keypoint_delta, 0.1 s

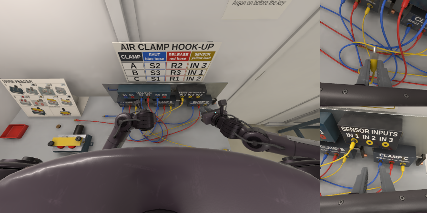R 248 541 292, -16 63 76, 97 -4 24, 22. L -87 578 234, -14 92 36, 94 1 35, 13. Base. Head 0 60. Camera 778, 0 87 50, 100 0 0

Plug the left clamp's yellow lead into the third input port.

R534496500496515484495516486 L531500503501500499522500513 B500500500 E499499
